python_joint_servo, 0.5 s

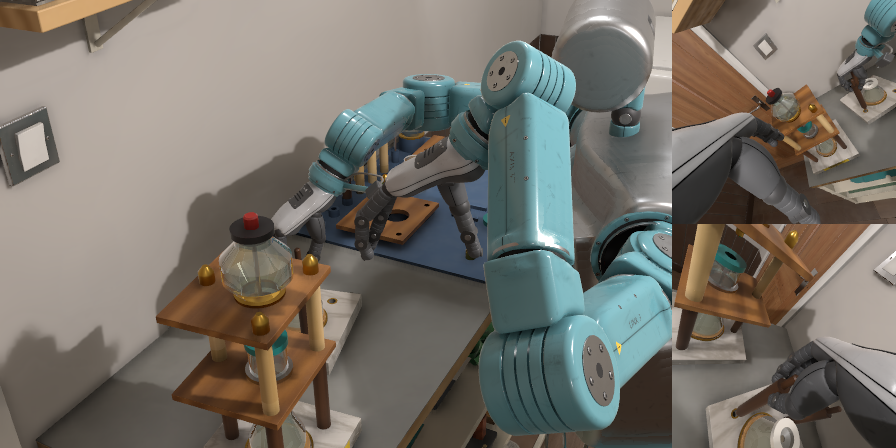R joints 98 21 -80 98 61 -74 49, 552 0 188, 0 0 -100, 87 49 1, 12, tips 15 33 124, 25 61 126, 6 59 125. L joints 123 64 -48 130 104 -116 68, 341 269 401, 0 0 -100, -100 0 0, 96, tips 15 12 123, 21 -106 124, 4 -106 125. Torso joints 249. Base. Camera 280 1045 878, 17 -85 -50, -98 -17 -6
right.servo_j([1.702, 0.375, -1.397, 1.711, 1.069, -1.287, 0.855])
right.gripper.move(0.012)
right.move_thumb(0.015, 0.033, 0.124)
right.move_index(0.025, 0.061, 0.126)
right.move_middle(0.006, 0.059, 0.125)
left.servo_j([2.139, 1.117, -0.844, 2.276, 1.823, -2.018, 1.179])
left.gripper.move(0.096)
left.move_thumb(0.015, 0.012, 0.123)
left.move_index(0.021, -0.106, 0.124)
left.move_middle(0.004, -0.106, 0.125)
torso.move(0.249)
base.move(0.000, 0.000, 0.000)

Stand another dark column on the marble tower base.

right.servo_j([1.681, 0.407, -1.393, 1.748, 1.047, -1.261, 0.870])
right.gripper.move(0.000)
right.move_thumb(0.018, 0.055, 0.115)
right.move_index(0.022, 0.047, 0.121)
right.move_middle(0.005, 0.050, 0.120)
